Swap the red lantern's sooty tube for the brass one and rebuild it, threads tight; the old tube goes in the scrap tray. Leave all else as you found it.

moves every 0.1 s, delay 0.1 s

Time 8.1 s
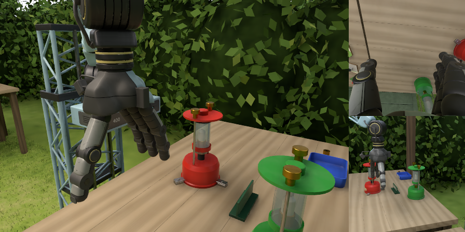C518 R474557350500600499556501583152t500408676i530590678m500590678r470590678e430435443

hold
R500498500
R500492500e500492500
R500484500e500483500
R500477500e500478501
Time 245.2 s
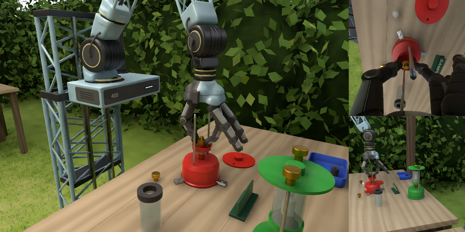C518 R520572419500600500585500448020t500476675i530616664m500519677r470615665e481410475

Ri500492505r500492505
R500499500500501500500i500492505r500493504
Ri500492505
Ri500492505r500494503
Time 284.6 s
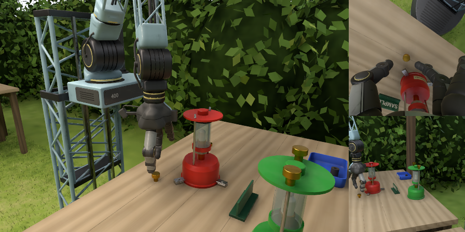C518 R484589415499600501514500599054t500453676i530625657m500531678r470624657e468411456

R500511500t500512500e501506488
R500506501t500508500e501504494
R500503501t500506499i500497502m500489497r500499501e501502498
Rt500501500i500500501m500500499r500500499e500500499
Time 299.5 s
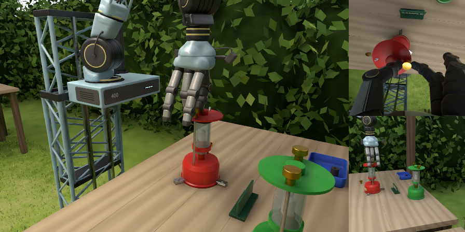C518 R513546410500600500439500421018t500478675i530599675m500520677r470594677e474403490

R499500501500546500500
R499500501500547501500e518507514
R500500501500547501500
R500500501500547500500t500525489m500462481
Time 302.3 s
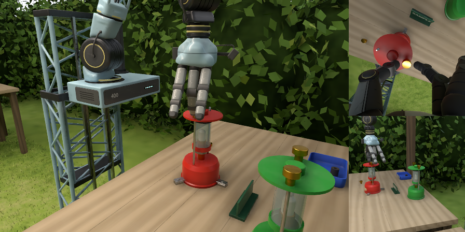C518 R513545411499600500484500401036t500469676i530625657m500528678r470623659e469402488

R500500500501456500500
R500500500500457499500
R500500501500457499500e494499497
R499499500500457500500
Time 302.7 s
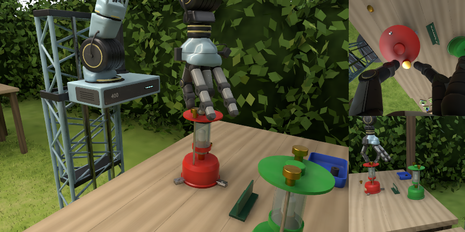C518 R513545411499600500549500413036t500469676i530625657m500528678r470623659e465401485

R501501500500457500500
R500502500501457500500
R499503500501457500500t500503500m500498500r500502498
R500503500500457499500t500505500m500495500
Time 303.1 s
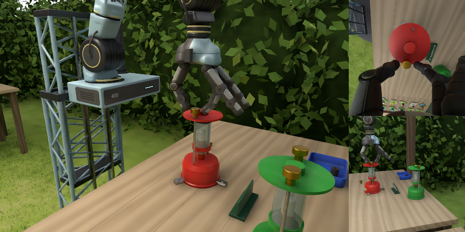C518 R513545411499600500592500462036t500469676i530625657m500528678r470623659e463401482

R500503501500459499500
R499502500500474500500t500505500m500495500
R500501500500491500500t500505500m500495500
Rt500505500m500495500
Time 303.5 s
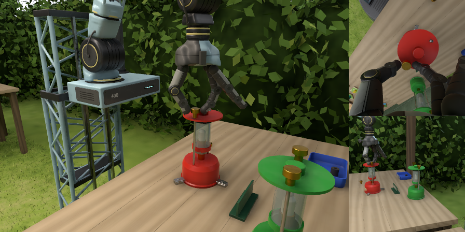C518 R513546411500600500599500516026t500474676i530625657m500523678r470622659e461401480

Rt500499500m500495500
R500500500500502500500t500505498i500499501m500492497r500502498
R500500500500517500500t500516494i500496504m500476490r500499501
R500500500500534500500t500527488i500493506m500463480r500496504
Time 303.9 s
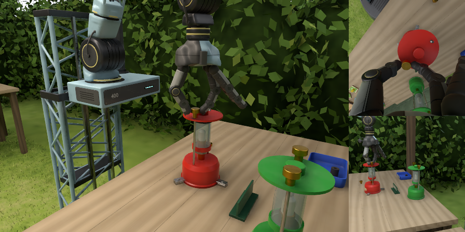C518 R513546411500600500599500516022t500475676i530625657m500520678r470622660e461401480

R500500500500542501500t500529487i500491507m500459477r500493506
R500500500500543501500t500529487i500491507m500459477r500492506
R500499499500543500500i500494504r500492506
R499499499500544500500i500497502r500493505
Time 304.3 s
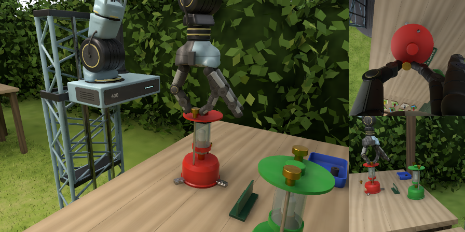C518 R513546411499600500594500467018t500477675i530613666m500519677r470616664e463401482

R499500499500544501500r500494504e510502508
R500500500500543501500
R499499500500544501500
R499500500500545500500i500502498r500497502
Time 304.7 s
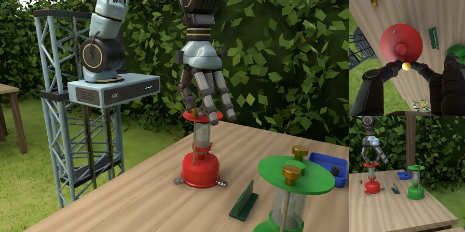C518 R514546411500600500547500412018t500478675i530606672m500519678r470607671e467402485

R499500500500545501500
R499499500500545501500
R499500500500545501500e513503510
R499500501500545500500
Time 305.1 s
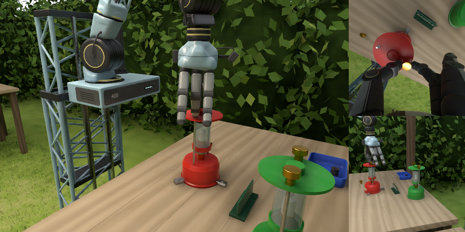C518 R513546410500600500480500402018t500478675i530602674m500519678r470605672e471403488

R499500501500546500500
R498500501500547500500
R499500501500547501500
R499500501500547501500e518507513
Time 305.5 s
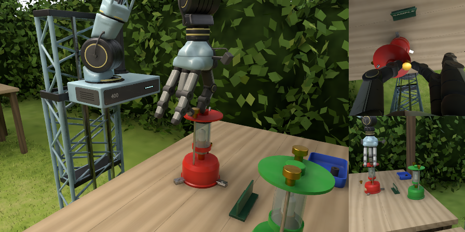C518 R513546410500600500427500432018t500478675i530602674m500519678r470604672e476404492

R499500502500547500500
R499500502500547500500
R499500502501547500500t500519493i500504498m500471487
R500500502501548500500t500505499i500501499m500493498e524512517
